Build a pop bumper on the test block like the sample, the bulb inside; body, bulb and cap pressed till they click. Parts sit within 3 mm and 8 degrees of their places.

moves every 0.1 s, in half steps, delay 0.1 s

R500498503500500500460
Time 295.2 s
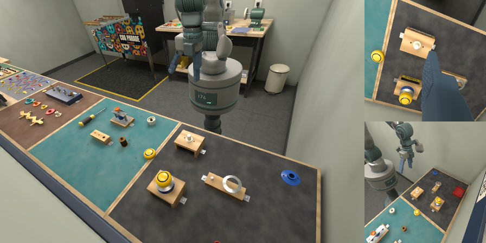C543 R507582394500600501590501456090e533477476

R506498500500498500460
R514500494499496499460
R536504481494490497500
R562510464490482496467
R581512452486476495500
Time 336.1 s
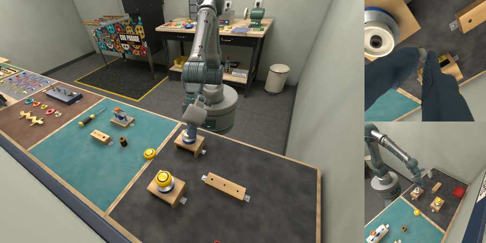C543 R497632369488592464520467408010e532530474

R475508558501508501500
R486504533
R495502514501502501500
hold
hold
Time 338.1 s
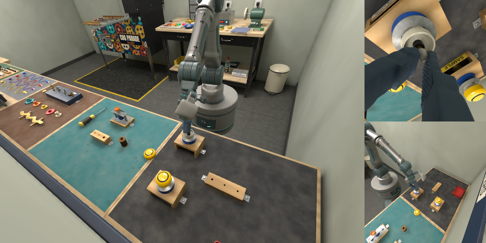C543 R494637377487592463517466408010e532530477

hold
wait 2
R501500501
R500502500
R500508500
R500514500
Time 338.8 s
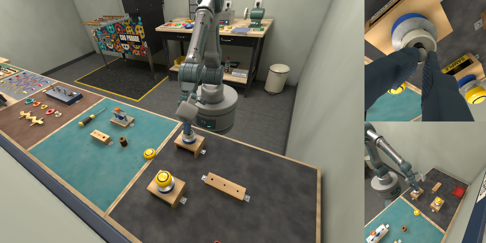C543 R494638377487592463517465408009e532530477

R499520499
R499526499501500501497
R500526497
R498528496
hold
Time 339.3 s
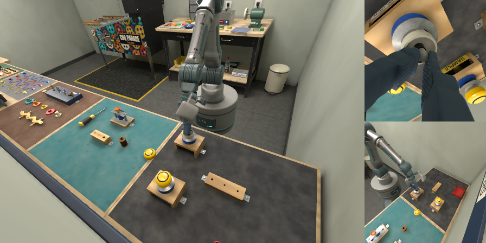C543 R494638377486592463517465408009e532530476

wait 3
R500524497
R500520497
R499512499
R500502500
R500498500501500499500
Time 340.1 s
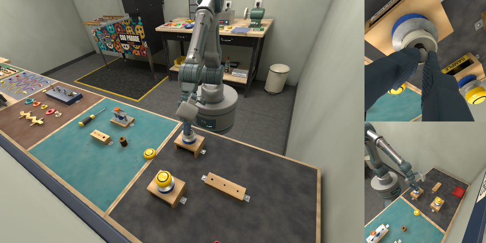C543 R494638377486592463517466408009e532530477

R501496501
R500494500
hold
hold
R500496500499500501505
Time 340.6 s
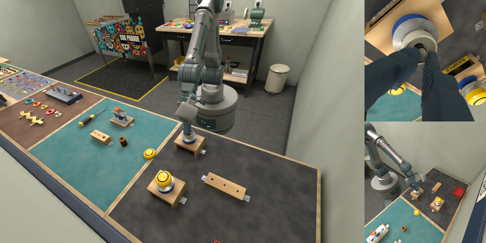C543 R494638377487592464517466407009e532530477

R501496499
hold
hold
hold
hold
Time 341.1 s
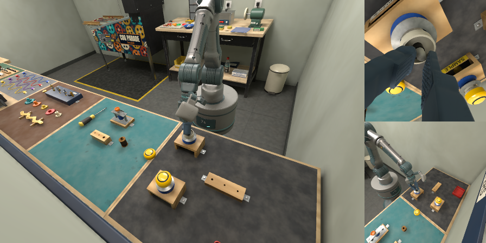C543 R494638376487592464517466408014e532530477

hold
R502490504
R499482507
R491470510500494503500
R475464507502488507540
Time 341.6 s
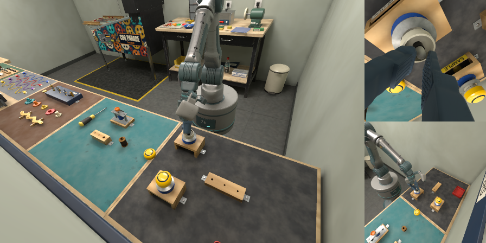C543 R494636377487592464517466408014e533529479

R452478494505480513540
R430504482506474517540
R415534474508470521540
R411548473508468521529
R411556473507468522500
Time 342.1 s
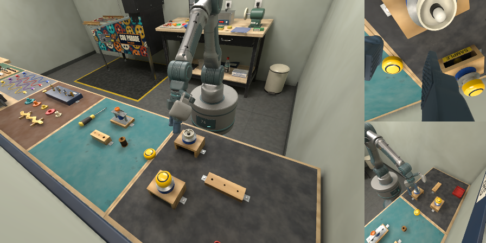C543 R478637374482592465541475412054e526532469

R411558473507470522500
R417556473505470521500
R424550477505472518500
R447536484504480514500
R470518492502490510500
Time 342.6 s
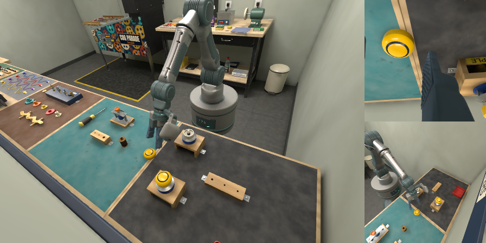C543 R456651367477591465566488426072e514539455

R489504498
R497498500
hold
R501498501500500500500
hold
R501498501
hold
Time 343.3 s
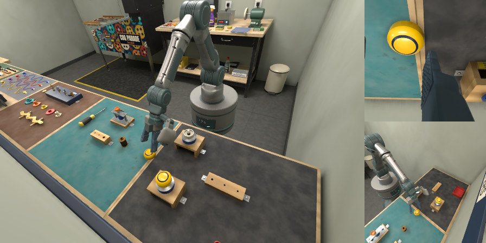C543 R454653366475590465568491427072e513540454

hold
hold
R503498500
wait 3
R499502501
R496510499
R491524495
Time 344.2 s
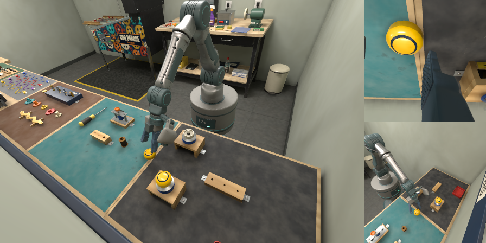C543 R454654366475590465568491427072e512540453

R490534491
R490534491
R490528493
R493518496
R496510499499500501460
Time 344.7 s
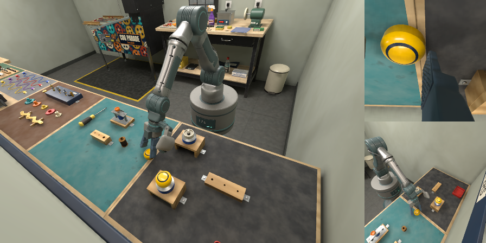C543 R451662364475591465568491427072e508544448

R497504500499500501460
R499500501501500501460
R500500500501500501460
R503498500500498500490
R501498501500500500490
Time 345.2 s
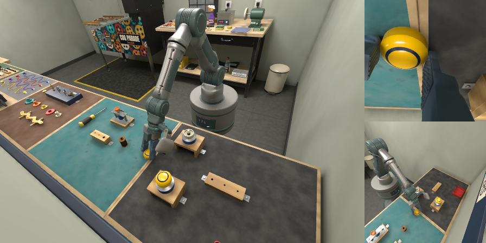C543 R450663363475590466568492428056e508544448

R500498503500500500490
R501498501
hold
hold
R501492501
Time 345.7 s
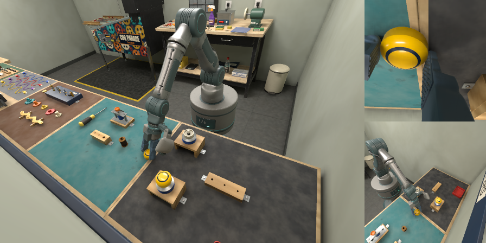C543 R450663363475590465569491428056e508544448

R501482501
R501460501
R501440501
R507428504
R517424505500498500500
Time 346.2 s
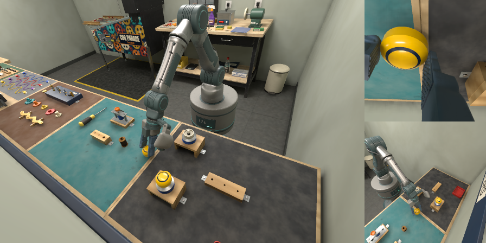C543 R450653364475590465569492428056e511541452

R540424509500494500500
R563426514500490500500
R582430517500488500500
R589434518500488500500
R593440520501486499500
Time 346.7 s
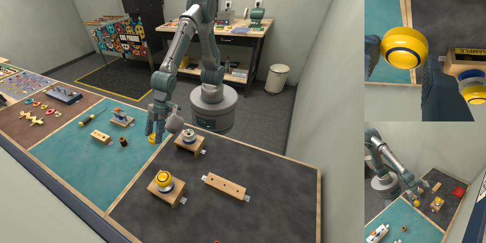C543 R469633367477590463575492434056e523533465

R596450519501484499500
R602472522501484499500
R603492523500484497500
R602512522499484499500
R592520521500486500500
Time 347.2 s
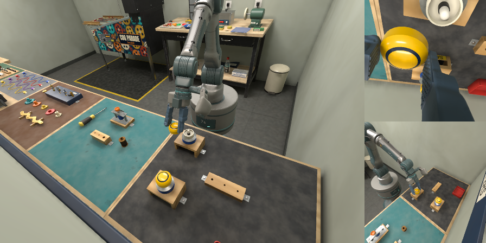C543 R492629372482590460583492444056e533529478

R564518515501490499500
R537510509
hold
R504502501
hold
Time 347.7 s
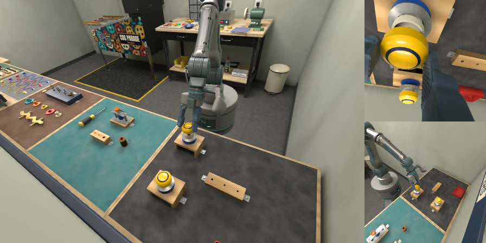C543 R501632373485591460585492448056e534529480

R500498503
hold
hold
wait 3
R499500504499498501500
R499504504
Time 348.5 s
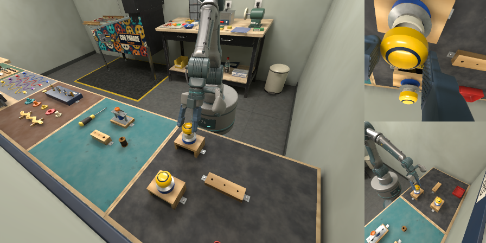C543 R501632373485590460585492448056e534529480

R499512504
R499518501499500499500
R500524500
R500526503
R501526501499500499500
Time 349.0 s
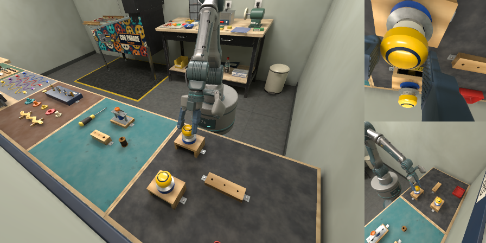C543 R501637374485590459585491449056e534529478

R500524500497500497500
R499522499498500496500
R499524499
R499524499498500493500
hold
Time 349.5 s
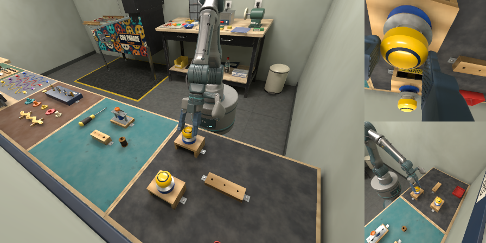C543 R501639374485590458585491449056e533530477

hold
hold
R499516499500498497500
R499510501501498499500
R499502501503500500500
R500496503501500501500
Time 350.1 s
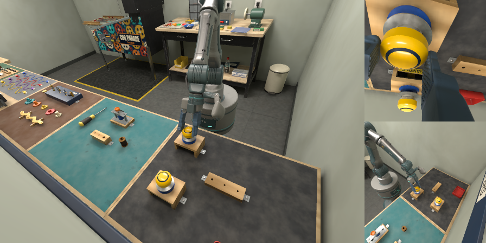C543 R501639374485590458585490449056e533530477

R499494504
hold
hold
R500494503501500501514
hold
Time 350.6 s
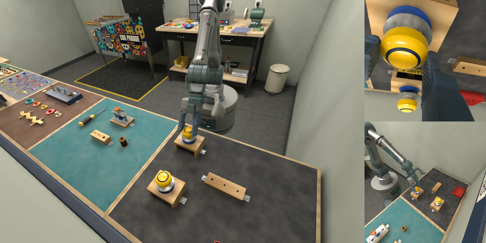C543 R501639374485590459585490448056e534530478

hold
hold
hold
hold
hold
hold
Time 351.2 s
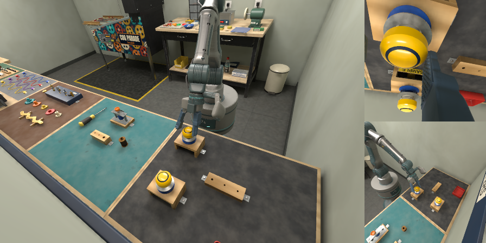C543 R501638374485590459585491448070e534529478

R502486504500500500520
R503472508
R508442521
R510418533
R516406547
R518416552500498500500
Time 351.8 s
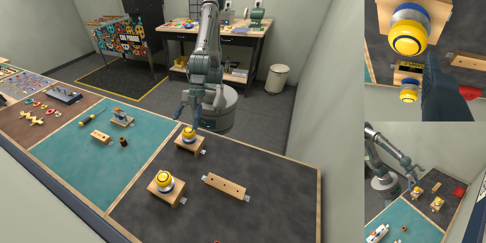C543 R503625378485590459585491448090e537528491

R515442540
R510466525
hold
R502494504
R500498503
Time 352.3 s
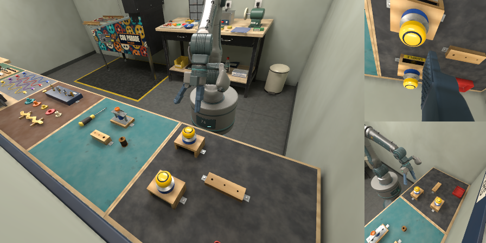C543 R505615385485590459586491449090e540528499

hold
hold
hold
hold
hold
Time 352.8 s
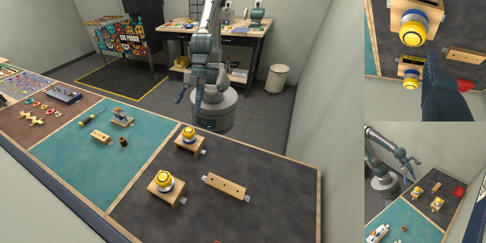C543 R505615385485590459586491449090e540528499

hold
hold
hold
hold
hold
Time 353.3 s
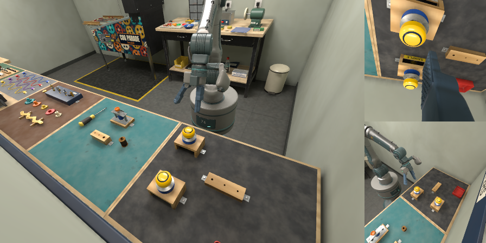C543 R505615385485590459586491449090e540528499

done
